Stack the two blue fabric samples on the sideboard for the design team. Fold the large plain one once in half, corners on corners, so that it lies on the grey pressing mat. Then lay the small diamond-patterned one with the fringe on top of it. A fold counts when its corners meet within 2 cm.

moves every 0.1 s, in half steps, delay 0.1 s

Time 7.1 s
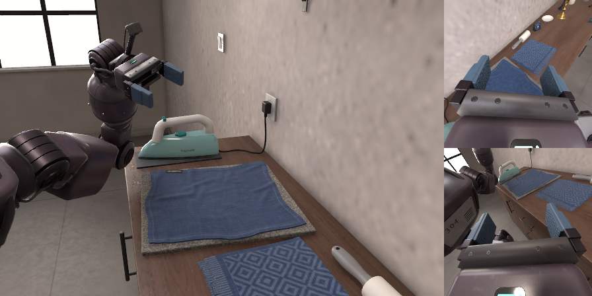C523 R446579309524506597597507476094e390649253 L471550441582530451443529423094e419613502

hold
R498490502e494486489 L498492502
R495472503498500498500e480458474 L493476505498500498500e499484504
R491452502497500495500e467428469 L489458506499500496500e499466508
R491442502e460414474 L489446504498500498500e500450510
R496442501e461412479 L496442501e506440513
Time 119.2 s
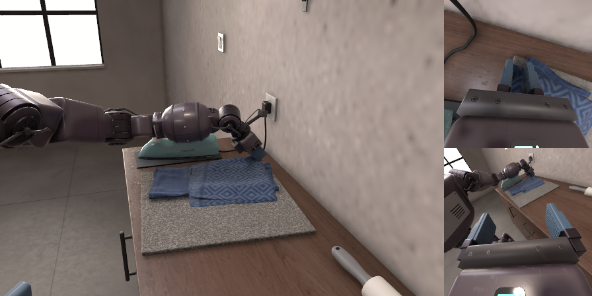C523 R447559309524506597597507476094e372613246 L535625521558579522536500407020e422594504

L492494523
L492486521500500500503e495498503
L493476515
L493466507500500500508
L490450498
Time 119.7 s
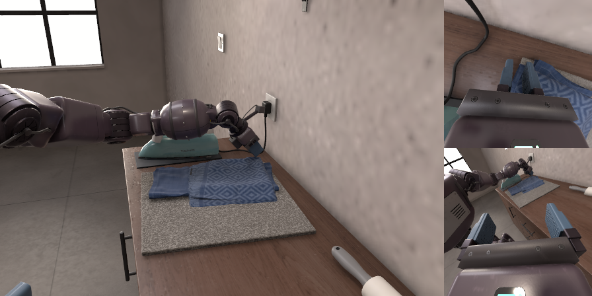C523 R447559309524506597597508476094e372614246 L533622525557579522536500407028e420593506

L488440488500500500515
L480438468497498506500
L473440448496494509516
L469440439496492511500
L465440437494492511514
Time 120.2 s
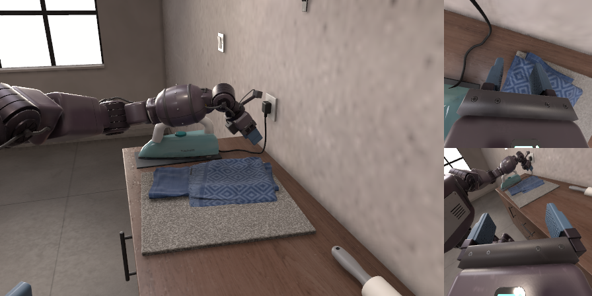C523 R447559309524506597597507476094e372614246 L527606518554581522538500408058e418585509

L461440436494494511500
L459440433496498509510
L454442432497500508500
L450444432497502506509
L448444431497504504500
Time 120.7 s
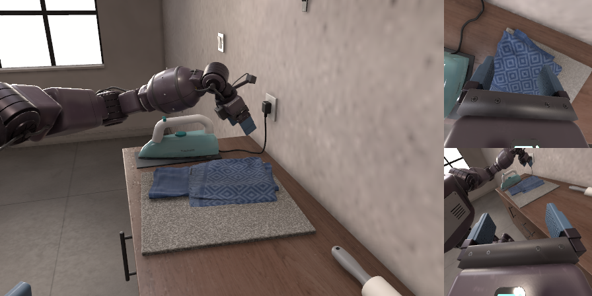C523 R447559309524506597597507476094e372614246 L516591501546586521541500409087e415580511

L451448434497504504504
L461460448
L474472465499502504500
L487486481
hold
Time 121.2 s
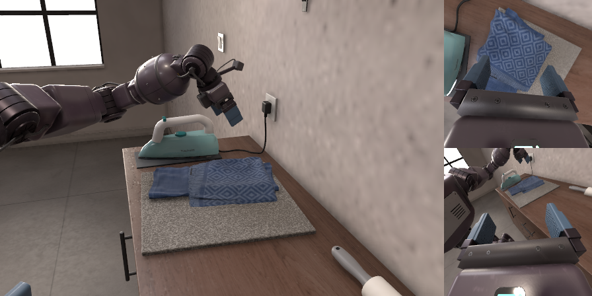C523 R447559309524506597597507476094e372614246 L506580487545587519539500408094e415578512

L500500500
hold
hold
hold
hold
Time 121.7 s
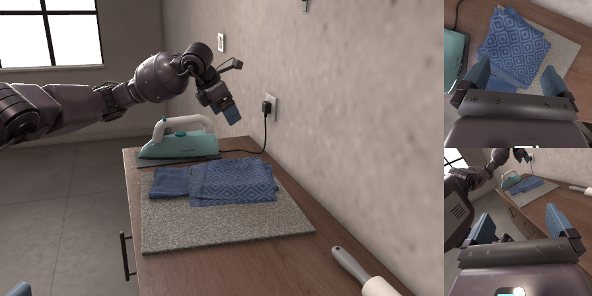C523 R446559309524506597597507476094e372613246 L506580487544588519538500408094e415578512

hold
hold
hold
hold
hold
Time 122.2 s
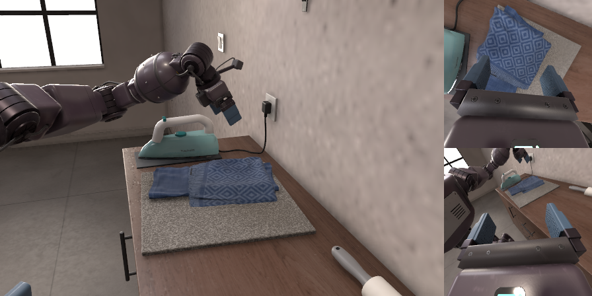C523 R446559309524506597597507476094e372613246 L506580487544588519539500408094e415578512

done
